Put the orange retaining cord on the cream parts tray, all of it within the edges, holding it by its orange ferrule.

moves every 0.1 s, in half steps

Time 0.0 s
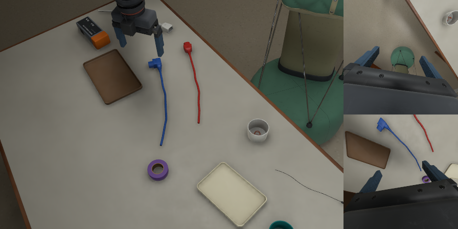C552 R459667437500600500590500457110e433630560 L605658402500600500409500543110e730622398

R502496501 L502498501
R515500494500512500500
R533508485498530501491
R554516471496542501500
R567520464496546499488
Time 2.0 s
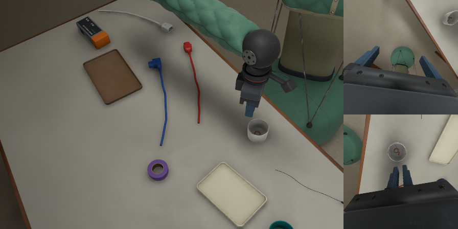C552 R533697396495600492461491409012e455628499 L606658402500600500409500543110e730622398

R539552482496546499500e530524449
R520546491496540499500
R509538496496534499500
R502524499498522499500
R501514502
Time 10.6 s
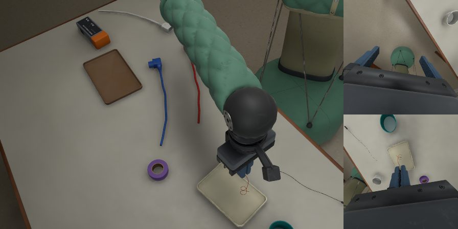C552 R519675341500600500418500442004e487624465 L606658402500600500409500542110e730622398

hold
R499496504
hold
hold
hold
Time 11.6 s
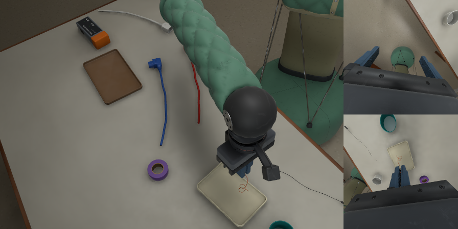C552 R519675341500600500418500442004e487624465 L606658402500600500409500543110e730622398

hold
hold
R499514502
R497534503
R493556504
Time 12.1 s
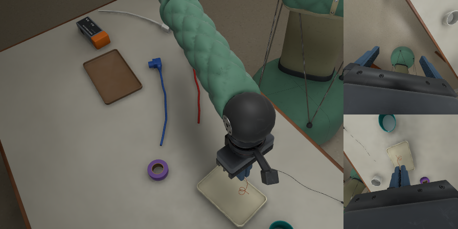C552 R519679341500600500418500442004e486626465 L606658402500600500409500542110e730622398

R491564506
R488570516
R479566524
R471564532e480536509
R468558537
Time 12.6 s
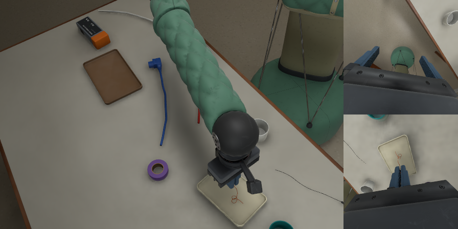C552 R513699346500600500418500442004e480634469 L606658402500600500409500542110e730622398

R470556537
R470556535
R475554529
R481548522
R490540515
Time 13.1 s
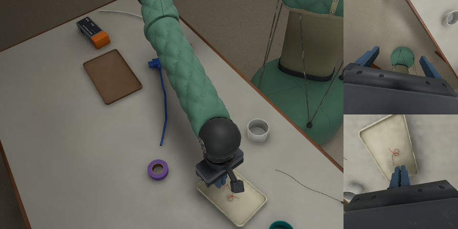C552 R507713353500600500418500442004e472641475 L606658402500600500409500542110e730622398

R494532510
R498522507
R499514504
R501506502
hold
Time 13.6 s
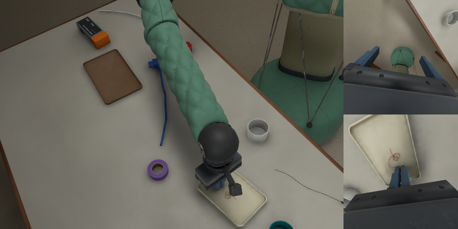C552 R506718354500600500418500442004e471644475 L606658402500600500409500543110e730622398

hold
R499496502
R499496502500500500514
hold
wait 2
R501494504
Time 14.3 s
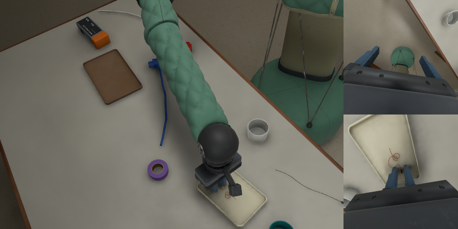C552 R506718354500600500418500442018e471644475 L606658402500600500409500542110e730622398

R501486504
R499474502
R499448502
R499424502500500500531
R499404502
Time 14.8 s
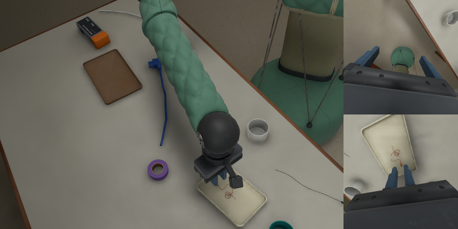C552 R506706354500600500418500442023e471639476 L606658402500600500409500543110e730622398

R501404502500500500540
R499408502500500500540
R499428504500500500540e517470487
R499446502500500500536e517478487
R501462502
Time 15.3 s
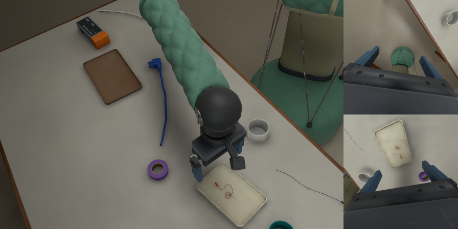C552 R506687354500600500418500442110e472629477 L606658402500600500409500543110e730622398

R501480502
hold
hold
R499498504
hold
hold
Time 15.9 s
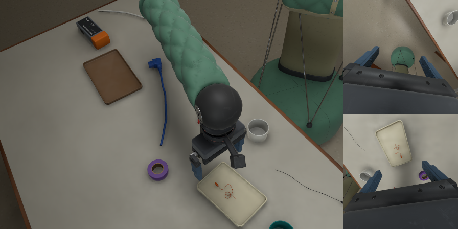C552 R506686354500600500418500442110e472628477 L606658402500600500409500542110e730622398

hold
hold
hold
hold
hold
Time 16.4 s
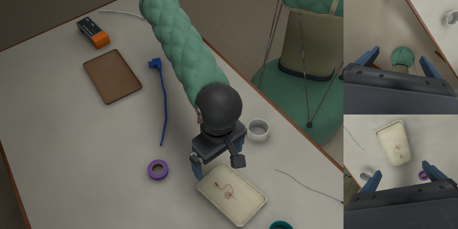C552 R506686354500600500418500442110e472628477 L606658402500600500409500542110e730622398

hold
hold
hold
hold
hold
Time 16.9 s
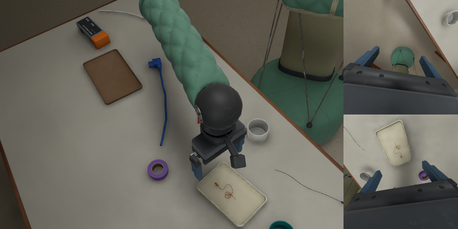C552 R506686354500600500418500442110e472628477 L606658402500600500409500542110e730622398

done
